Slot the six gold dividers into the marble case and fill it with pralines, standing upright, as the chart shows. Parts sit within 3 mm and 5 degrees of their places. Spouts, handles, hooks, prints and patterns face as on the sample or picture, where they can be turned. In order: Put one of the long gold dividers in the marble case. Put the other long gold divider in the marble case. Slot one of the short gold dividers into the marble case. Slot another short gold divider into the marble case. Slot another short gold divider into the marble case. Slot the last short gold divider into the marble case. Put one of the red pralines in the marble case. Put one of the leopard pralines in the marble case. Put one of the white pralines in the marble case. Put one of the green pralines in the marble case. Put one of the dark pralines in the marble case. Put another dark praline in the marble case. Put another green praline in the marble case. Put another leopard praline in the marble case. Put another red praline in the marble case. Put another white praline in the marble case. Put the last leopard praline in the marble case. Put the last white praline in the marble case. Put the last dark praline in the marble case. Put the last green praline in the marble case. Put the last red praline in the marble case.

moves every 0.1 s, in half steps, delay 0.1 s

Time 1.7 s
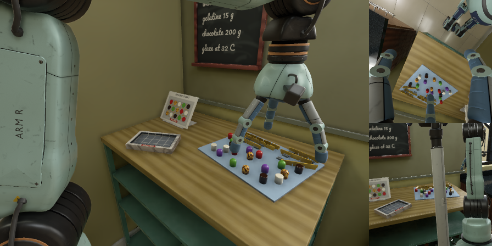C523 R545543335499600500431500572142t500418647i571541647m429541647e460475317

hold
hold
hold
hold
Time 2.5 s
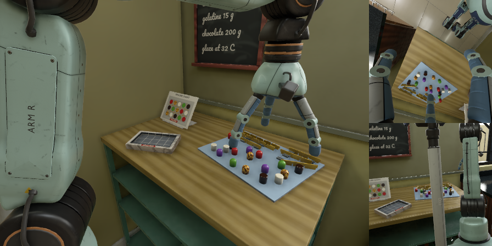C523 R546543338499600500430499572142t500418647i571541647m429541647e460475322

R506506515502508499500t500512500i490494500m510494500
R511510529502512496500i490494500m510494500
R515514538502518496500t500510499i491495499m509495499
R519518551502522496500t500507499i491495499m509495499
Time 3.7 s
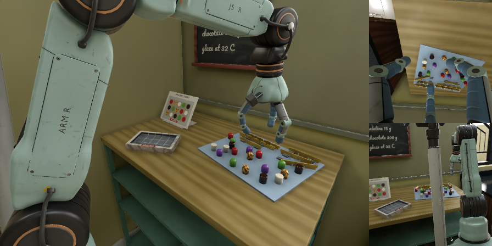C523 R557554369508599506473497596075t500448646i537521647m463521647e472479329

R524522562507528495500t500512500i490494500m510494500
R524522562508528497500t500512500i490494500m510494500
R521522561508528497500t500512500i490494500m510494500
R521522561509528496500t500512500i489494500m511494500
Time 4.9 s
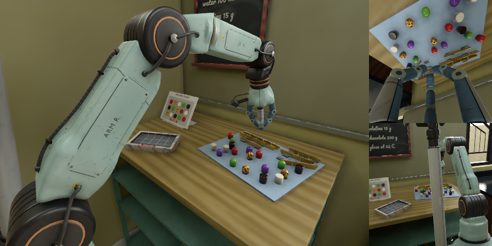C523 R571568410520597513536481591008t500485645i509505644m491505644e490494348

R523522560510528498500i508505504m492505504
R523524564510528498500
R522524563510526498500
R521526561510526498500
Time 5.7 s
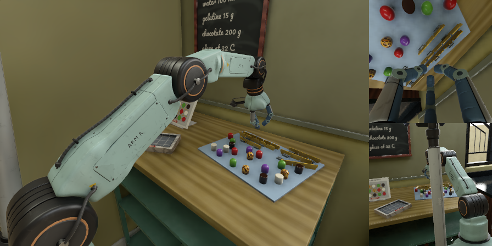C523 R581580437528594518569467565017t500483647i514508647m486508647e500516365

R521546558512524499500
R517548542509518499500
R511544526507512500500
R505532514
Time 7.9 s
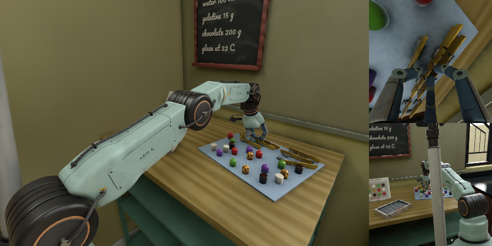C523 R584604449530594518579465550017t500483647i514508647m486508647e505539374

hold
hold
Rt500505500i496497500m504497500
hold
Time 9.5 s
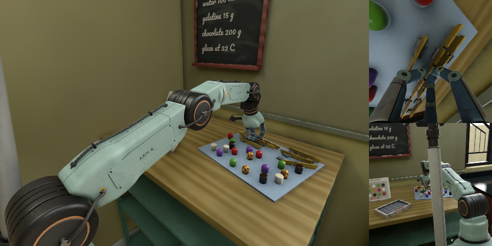C523 R583602449530594518579465550001t500489647i506504646m494504646e505539374

R486436500498498501500
R459428504497494502500
R433436508494488502500
R412454511492484503500
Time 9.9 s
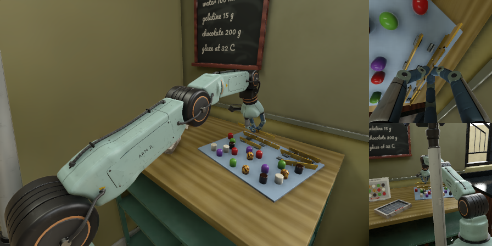C523 R580589449529594518578466552000t500490647i506504646m494504646e503534374

R402474513489484505500
R396484515490482507500
R396492515490482507500
R396496512490482507500
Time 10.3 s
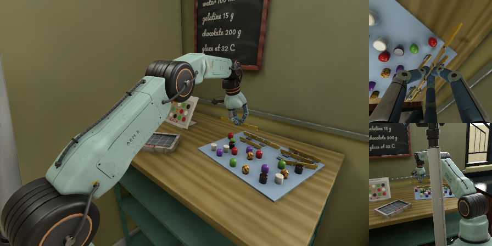C523 R559582452524596515572472563000t500490647i506504646m494504646e492517373

R394500513490482507500
R396500515492482506500
R396500515492482506500
R397500514490482507500
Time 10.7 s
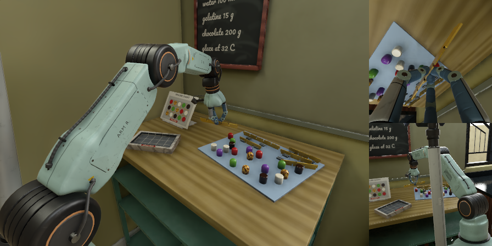C523 R536582454519598512563479574000t500490647i506504646m494504646e481507372

R397500514491482509500
R397502514493482507500
R396500515493482507500
R396500515493482507500
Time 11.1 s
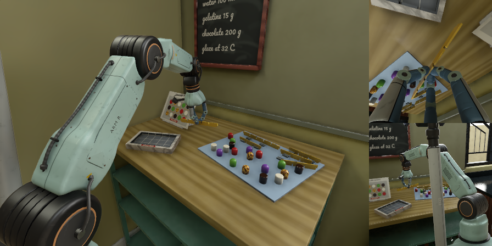C523 R513582457513599508553486583000t500490647i506504646m494504646e473503372

R396502515493482507500
R396504515494480509500
R397508514494480509500
R397512514494482509500
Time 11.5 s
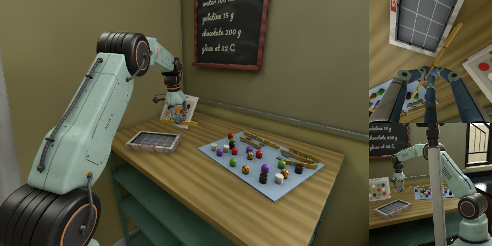C523 R490582460507600504541493591000t500490647i506504646m494504646e465501374

R403522515494484509500
R415536511495484506500
R438542509496488505500
R472538505
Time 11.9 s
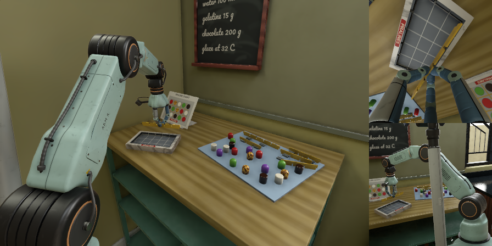C523 R467588462501600500528500596000t500490647i506504646m494504646e457504379

R491530501
R497516500
R500506500
hold
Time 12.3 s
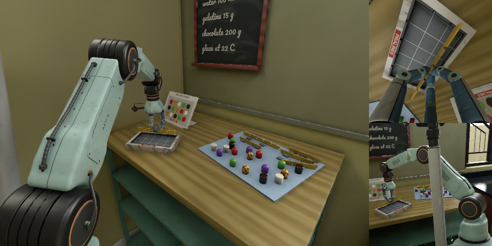C523 R464594463500600500527500596000t500490647i506504646m494504646e457505380

hold
R500500500
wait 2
R498506497
R498514494
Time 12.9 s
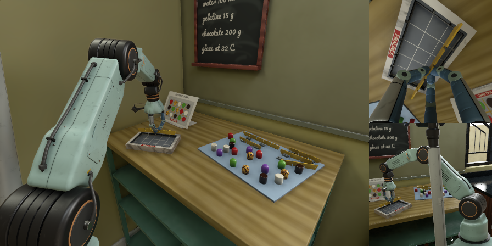C523 R464594463500600500527500596000t500490647i506504646m494504646e457505379

R497520492
R497522495497500500500
R498520497498500497500
R499516498
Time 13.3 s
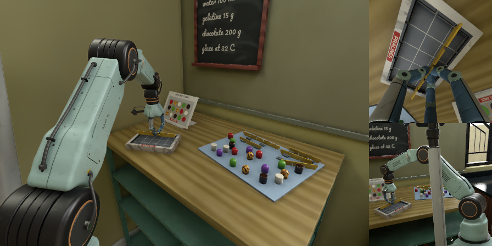C523 R464598461500600499527501596000t500490647i506504646m494504646e457505380

R499512498
R498508501
R497506502
R497504502
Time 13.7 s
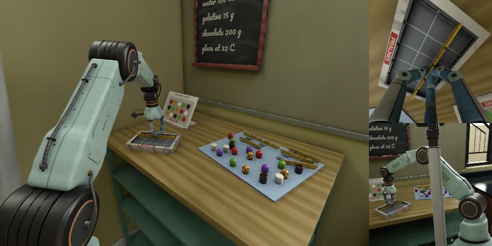C523 R464601461502600499527501596000t500490647i506504646m494504646e457506381

R498504501500500503500
R500504500501502504500
R500506500
R502508499501500502500
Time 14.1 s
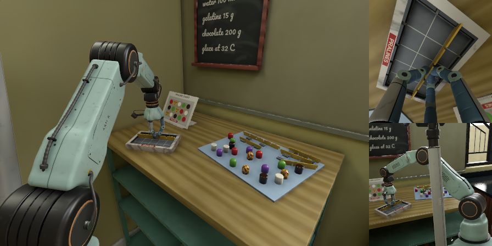C523 R463601461500600499528501596000t500490647i506504646m494504646e457506381

hold
hold
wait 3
Rt500506497i494496496m506496496
Rt500499500i499500500m501500500
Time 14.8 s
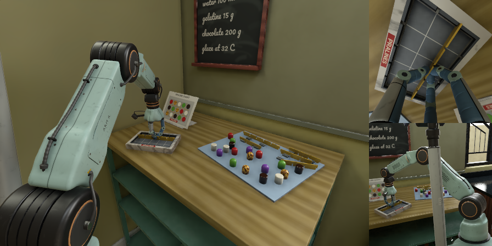C523 R463602461499600499528501596000t500490647i506504646m494504646e457506381

Rt500498500i502501500m498501500
Rt500496500i503502500m496502500
Rt500492499i508504500m492504500
Rt500492499i509504500m492504500
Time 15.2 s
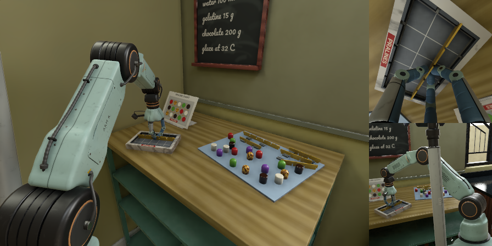C523 R463602461499600499528501596009t500484647i509506646m490506646e457506381

Rt500496500
hold
R500496500t500501500
R500486500m499500501
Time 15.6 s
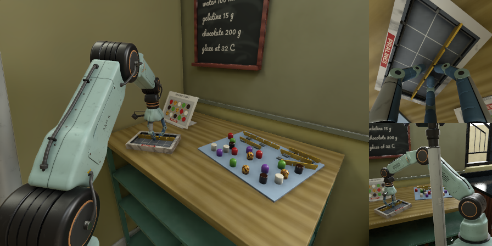C523 R463602461499600499528501596021t500480647i516509646m485509646e457506381

R500468500
R502448499
R522436497502504499500
R554438494502510496500
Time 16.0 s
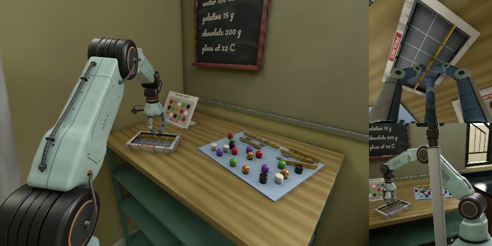C523 R464594461500600500528500596022t500481647i516509646m484509647e457504379

R584448490505514494500
R600466489506516491500
R604482488506516491500
R608490490506518491500
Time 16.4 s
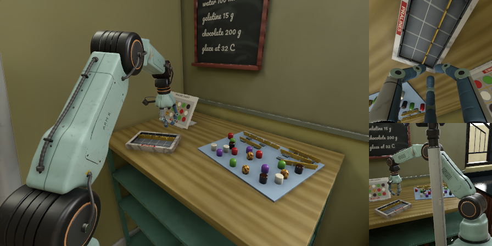C523 R483584459505600503538495592022t500481647i516509646m484509647e462501374

R607496488506518491500
R607500488508518490500
R607500488509516491500
R608498490509516491500
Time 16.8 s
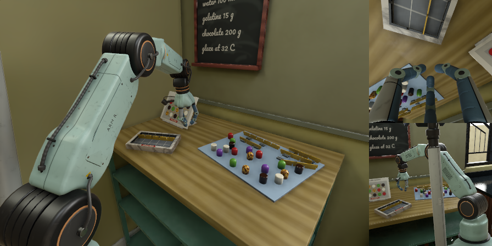C523 R506584457511599508550488586022t500481647i516509646m484509647e470502372

R610500489509518491500
R607500488509518491500
R606500487510518490500
R607500488510518490500
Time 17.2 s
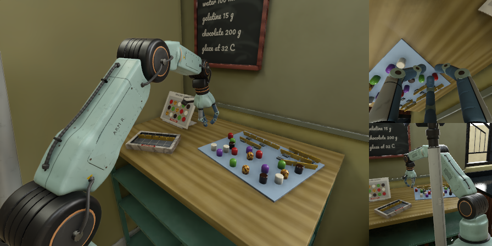C523 R533583455519597513561478576022t500481647i516509646m484509647e480506371

R605500489509516491500
R608500490510516493500
R607502488511516492500
R608504487511518492500
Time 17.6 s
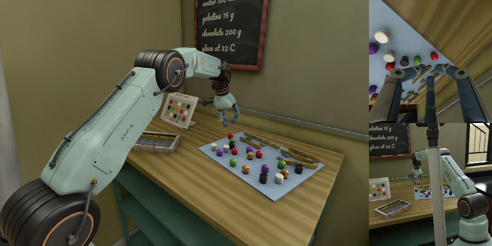C523 R554584453525596516567471568022t500481647i516509646m484509647e487512372

R607506488511518492500
R605512489511516492500
R601522490511514492500
R589534491511512495500
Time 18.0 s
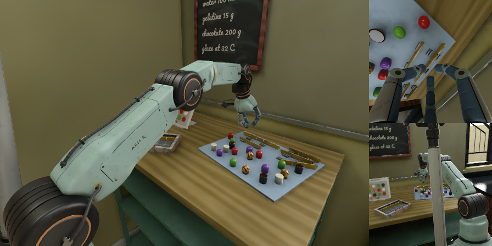C523 R577586451532593521574462556022t500481647i516509646m484509647e498524373

R567542494508510497500
R535540497505506497500
R511530502
R501516502
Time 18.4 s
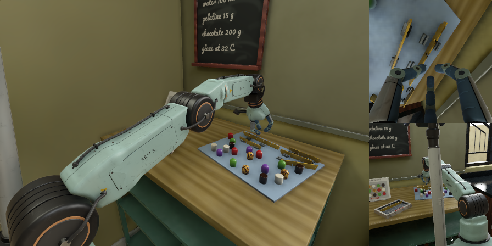C523 R589594450535591523576458549022t500481647i516509646m484509647e506540374

R500510500
hold
hold
hold
